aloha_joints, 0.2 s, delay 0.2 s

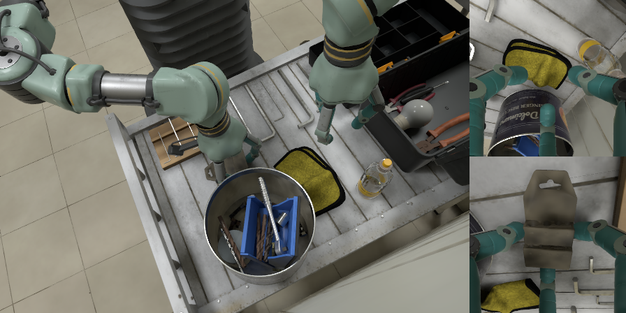R joints 78 23 -90 83 -131 92 74, 570 -88 19, 10 8 -99, -76 65 -2, 50, tips 0 -34 146, 30 18 146, -26 15 146. L joints 87 12 -77 60 -142 114 68, 650 86 154, 14 0 -99, 50 86 7, 48, tips 0 32 147, 27 -16 147, -27 -16 147. Torso joints 208. Base. Camera 858 -147 643, -43 9 -90, 44 89 -12
[1.520, 0.217, -1.347, 1.056, -2.486, 1.997, 1.192, 0.33, 0.000, 0.032, 0.147, 0.027, -0.016, 0.147, -0.027, -0.016, 0.147, 1.355, 0.406, -1.564, 1.454, -2.289, 1.606, 1.299, 0.35, 0.000, -0.034, 0.146, 0.030, 0.018, 0.146, -0.026, 0.015, 0.146, 0.208, 0.000, 0.000, 0.000]

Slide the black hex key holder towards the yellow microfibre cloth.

[1.520, 0.218, -1.347, 1.057, -2.486, 1.998, 1.193, 0.34, 0.000, 0.032, 0.147, 0.027, -0.016, 0.147, -0.027, -0.016, 0.147, 1.365, 0.409, -1.562, 1.462, -2.286, 1.614, 1.300, 0.24, 0.000, -0.022, 0.142, 0.015, 0.007, 0.141, -0.015, 0.009, 0.142, 0.208, 0.000, 0.000, 0.000]
